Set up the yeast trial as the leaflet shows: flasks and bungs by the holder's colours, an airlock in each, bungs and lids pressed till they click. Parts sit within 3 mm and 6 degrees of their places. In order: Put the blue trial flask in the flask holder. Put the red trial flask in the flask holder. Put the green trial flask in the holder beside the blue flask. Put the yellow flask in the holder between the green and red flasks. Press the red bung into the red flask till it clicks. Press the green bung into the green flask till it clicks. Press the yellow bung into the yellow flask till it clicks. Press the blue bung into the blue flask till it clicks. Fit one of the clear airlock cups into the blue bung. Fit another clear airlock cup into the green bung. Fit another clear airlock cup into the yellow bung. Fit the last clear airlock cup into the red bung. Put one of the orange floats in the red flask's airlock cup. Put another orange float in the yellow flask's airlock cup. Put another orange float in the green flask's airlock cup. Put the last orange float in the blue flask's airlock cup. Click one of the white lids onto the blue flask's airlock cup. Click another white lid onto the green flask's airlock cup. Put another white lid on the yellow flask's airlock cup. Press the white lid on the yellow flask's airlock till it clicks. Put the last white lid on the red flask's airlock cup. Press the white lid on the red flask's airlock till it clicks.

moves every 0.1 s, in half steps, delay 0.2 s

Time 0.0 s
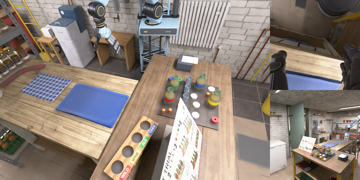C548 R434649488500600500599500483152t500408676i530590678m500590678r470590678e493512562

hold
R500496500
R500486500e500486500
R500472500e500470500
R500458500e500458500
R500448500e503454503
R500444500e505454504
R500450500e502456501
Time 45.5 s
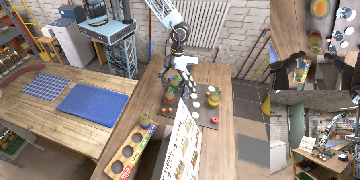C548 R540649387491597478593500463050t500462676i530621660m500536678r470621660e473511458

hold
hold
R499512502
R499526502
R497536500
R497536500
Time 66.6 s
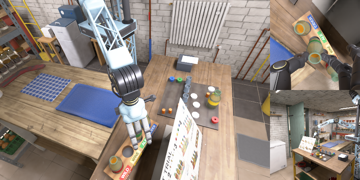C548 R488646327500600500533500406027t500474675i530594676m500524677r470595676e445538427

R497528503
R499522502
R500516503
R500518503
R499520502
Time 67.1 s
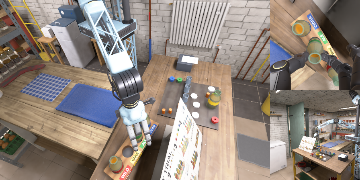C548 R488652327500600500533500406027t500474675i530594676m500524677r470595676e445540426

R499524502
R500524500
R500522500
R499512502
hold
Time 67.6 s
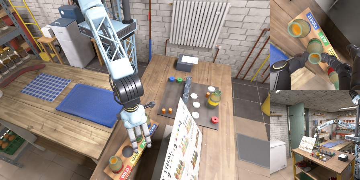C548 R488659327500600500533500406027t500474675i530594676m500524677r470595676e446544425

hold
hold
R500498500t500513496m500479492
Rt500504499m500493498
Rt500499500m500501500
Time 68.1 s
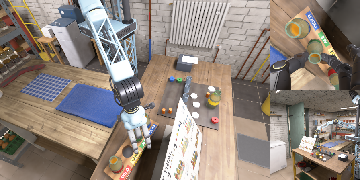C548 R488660327500600500533500406027t500473675i530594676m500524677r470595676e446544425

hold
Rt500499500
Rm500500499
Rt500497500m500502500
Rt500494500i500510495m500507500r500510495
Rt500492500i500517491m500507501r500519489
Rt500495501i500517491r500520488
Ri500516490r500519487
Ri500514490r500513491
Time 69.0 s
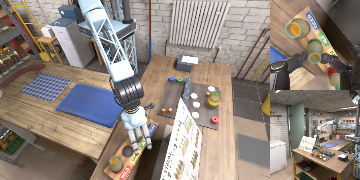C548 R488660327500600500533500406043t500466675i530606671m500532678r470607670e446544425

Ri500511491r500509493
Ri500507494
hold
Ri500502498
hold
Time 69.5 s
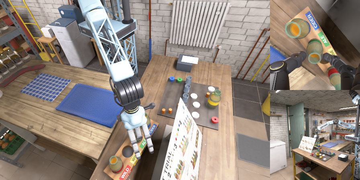C548 R488660327500600500533500406045t500464676i530623658m500533678r470624658e446544425

Ri500501499
hold
R499490502t500498500m500503500
R499472502
R502456510500498500500m500502500
R506446526500494500500
R514448551500486503500
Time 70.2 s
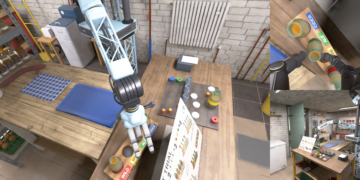C548 R488655327500600499534499406049t500463676i530624657m500535678r470624657e445541426

R520450578499478504500
R527458597499474504500
R533462603500472503500
R539470602500472503500
R548476600500472503500e505440549
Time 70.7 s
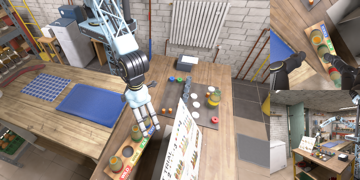C548 R494644347498600498551499414050t500462676i530624657m500535678r470624657e445520438

R557480597500472503500
R566486589500472503500
R577494579499472504500
R592502568499472504500
R597508552499472502500
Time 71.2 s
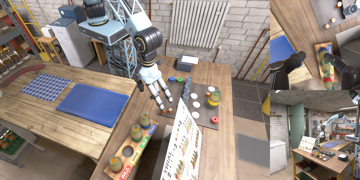C548 R509639371496600495571499430050t500462676i530624657m500535678r470624657e450508450

R602512538499472502500
R605514525499472502500
R613514519497472503500
R613514510496472502500
R610514505497472500500
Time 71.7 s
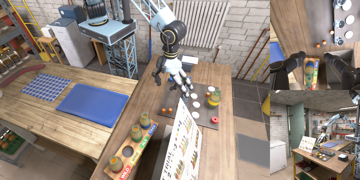C548 R536642380495600493587500450050t500462676i530624657m500535678r470624657e464514450

R609512499496472499500
R612512496496472499500
R613510495494472500500
R612510493494472500500
R611508490496472499500
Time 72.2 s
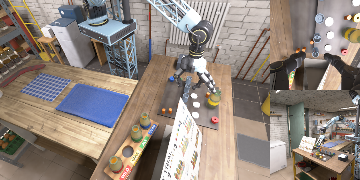C548 R565646380496599489596500473050t500462676i530624657m500535678r470624657e481529449

R611506490496472499500
R606504491496472499500
R596504493496476499500
R580504493496480499500
R556506496496486499500
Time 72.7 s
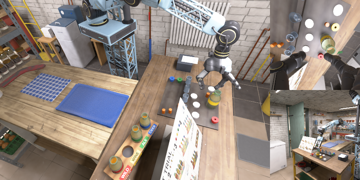C548 R593647378499599486600501497050t500462676i530624657m500535678r470624657e500552450

R534506500496490499500
R511502502
R497496503
hold
hold
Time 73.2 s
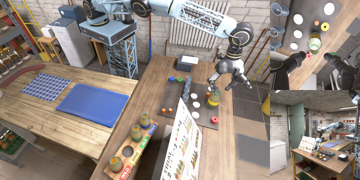C548 R603650377500599484600501505050t500462676i530624657m500535678r470624657e506560453

hold
hold
R492498506
R493500508
R495502506
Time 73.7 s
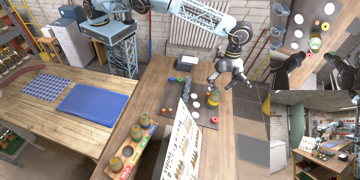C548 R602648377500599484600500505050t500462676i530624657m500535678r470624657e504556453

R497504503
hold
hold
hold
R503516497
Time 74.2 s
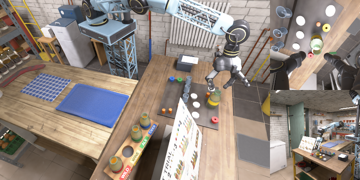C548 R601648378501599484600500505050t500462676i530624657m500535678r470624657e505560453

R498524499
R496532502
R495532503
R493530505
R493526505
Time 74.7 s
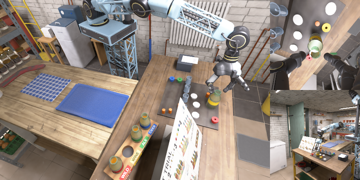C548 R602656377500599484600501505050t500462676i530624657m500535678r470624657e506562452

R495514503
hold
hold
Rt500502500m500498500
Rt500506500m500495500
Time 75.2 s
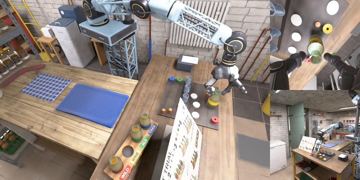C548 R601659377500599484600500505050t500462676i530624657m500535678r470624657e505562452

Rt500509500m500492500
R499502502t500511500m500490500
Rt500501500m500499500
Rt500504499i500498502m500493498r500498502
Rt500509496i500494505m500484494r500493506
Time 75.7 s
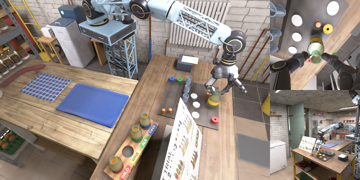C548 R601659378501599484600500505033t500471676i530624657m500527678r470624657e506564452

Rt500517494i500493506m500473490
Rt500516494i500492506r500492506
Rt500518494i500492506m500474490r500492506
Ri500492506r500492506
Ri500492505r500492505
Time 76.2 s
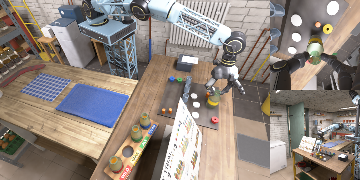C548 R601659378500599484600500505027t500473675i530616664m500524676r470615665e507566452

Ri500492505r500492505
Ri500492505r500492505
Ri500492505r500492505
Ri500492505
Ri500492504
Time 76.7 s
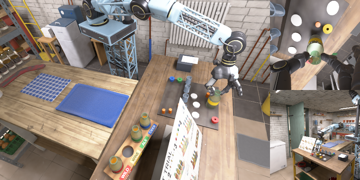C548 R601659378500599484600500505027t500474675i530604672m500524677r470603673e506565452

R499498502
R500500500
R500500500i500498501
hold
hold
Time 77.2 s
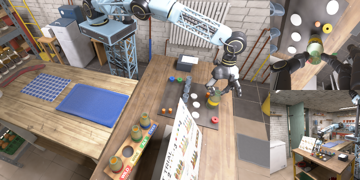C548 R602659377500599484600500505027t500474675i530596676m500524677r470600675e506565452

R494484500500502500500
R487464500500506500500
R465440491498514499500
R440426487498520499500
R418418485500526500500
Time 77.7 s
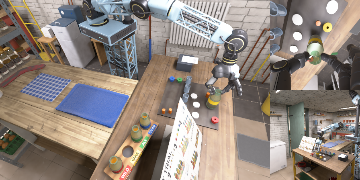C548 R599654376500599484600500500027t500474675i530595676m500524677r470600675e504560451

R408418490501528498500
R401422489501528498500
R397426485500528500500
R397434482502528501500e462480483
R399440479502528501500
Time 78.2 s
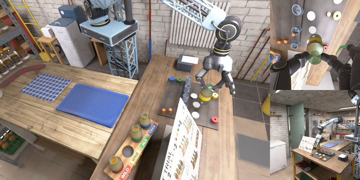C548 R578636370497599484597499476027t500474675i530595676m500524677r470600675e486532451

R402448473502528501500
R404456467502528501500
R409464461502528501500
R410472457502528501500
R410476457502528501500
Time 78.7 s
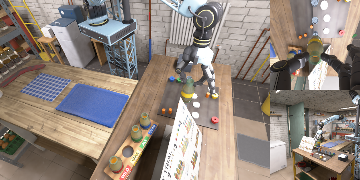C548 R550621364493599485588499453027t500474675i530595676m500524677r470600675e473521449

R398468462502528501500
R393462465500528500500
R390466466500528500500
R392472460499528502500
R395480454500528503500
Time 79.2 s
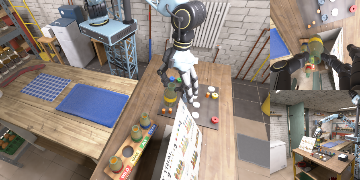C548 R526615353490599488574499432027t500474675i530595676m500524677r470600675e460514448

R403488448502528501500
R410498439500526500500
R410504436500520500500
R406502437500512500500
R410508433499506502500
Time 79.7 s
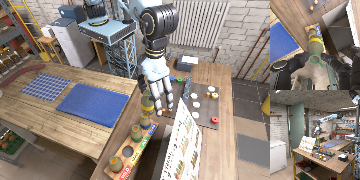C548 R500613338487599491556500417027t500474675i530595676m500524677r470600675e452517442

R418522429
R433540424
R445558423500500500500
R458572432
R470584443
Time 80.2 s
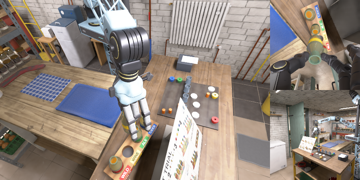C548 R481621319486599492554501416027t500474675i530595676m500524677r470600675e446532430

R486592461
R494592476
R498570490
R500546497
R500520500
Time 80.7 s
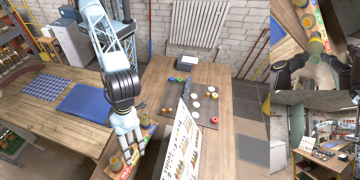C548 R476644310486599493554501416027t500474675i530595676m500524677r470600675e447552422

R500506503
hold
hold
hold
hold
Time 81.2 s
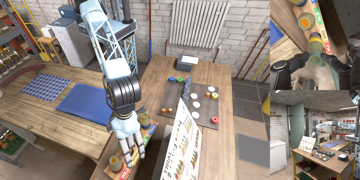C548 R476647310486599492554500416027t500474675i530595676m500524677r470600675e447553422

R502498501
hold
R502498501
hold
hold
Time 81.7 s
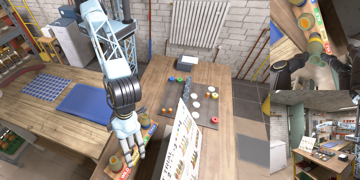C548 R477647310486599492554500416027t500474675i530595676m500524677r470600675e447553422

hold
R499508502
R497522503
R499526504
R499520504498500499500
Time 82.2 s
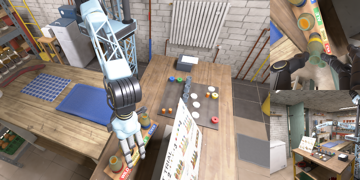C548 R477649310486599492554500416027t500474675i530595676m500524677r470600675e447554421

R500516503
R499516502
R499520502
R499524502
R499524502
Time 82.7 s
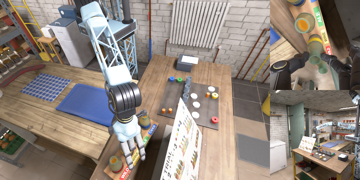C548 R477655310487599491554500416027t500474675i530595676m500524677r470600675e447556421

R499522502
R500512500
hold
hold
hold
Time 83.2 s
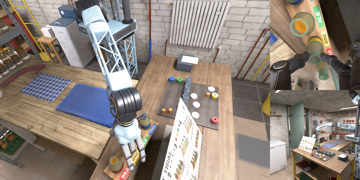C548 R477660310487599491554500416027t500474675i530595676m500524677r470600675e447558420

R499500502t500508498m500486496
Rt500501500m500499500
Rt500499500m500501500
hold
Rt500499500
Rt500499500m500500499
Rt500495500i500502499m500504500r500502499
Rt500492500i500515492m500507500r500513492
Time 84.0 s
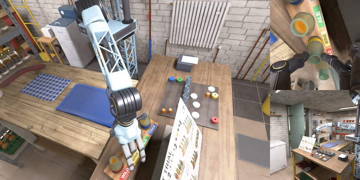C548 R477660310487599491554499416032t500472675i530595676m500527677r470600675e447558420

Rt500492500i500520488m500507501r500518488
Rt500496500i500520487m500504501r500517488
Ri500516489r500512491
Ri500511491r500509493
Ri500507494r500506495
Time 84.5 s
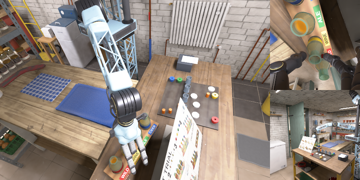C548 R477660310487599491554499416046t500464675i530617663m500534678r470618662e447558420

hold
hold
R499480502t500497500i500501499m500502500r500501499
R500460503
R505440512
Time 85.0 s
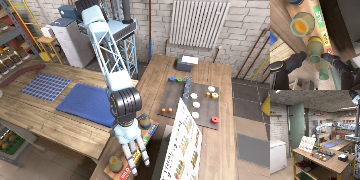C548 R477659310487599491554500416046t500464675i530624657m500534678r470624658e447557420

R512432529500498500500i500501500e491438519
R525420548499488502500m500501500r500502498e485408532
R533416566499476504500e488392545
R541414575498468506500
R547418577498468506500
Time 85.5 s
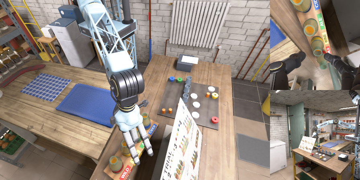C548 R481641319487598489561499421051t500462675i530625657m500536678r470623659e445538427

R552424577496468505500
R557430575496468505500
R564436573496468505500
R572442573496468505500
R582454568496468505500
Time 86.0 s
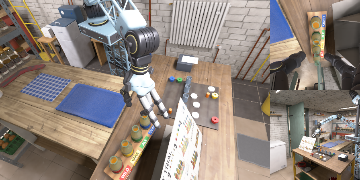C548 R495622338487597480581499442051t500462675i530625657m500536678r470623659e446513443

R590464561497468503500
R599482554496468502500
R605496543495468503500
R607512535495466503500
R611526524494466500500
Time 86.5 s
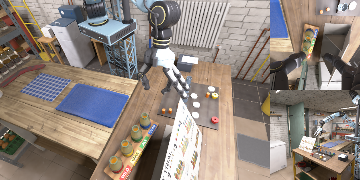C548 R519615353491596472595500468051t500462675i530625657m500536678r470623659e454506453

R609538515494468500500
R604544508494468500500
R604550502493468499500
R600554497491466498500
R597560494491466498500
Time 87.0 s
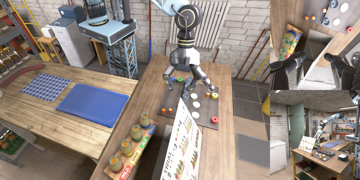C548 R547624357498594466600501497051t500462675i530625657m500536678r470623659e467515450

R594564492491468498500
R593568490493468496500
R590572488493470496500
R587574485494478498500
R584578485
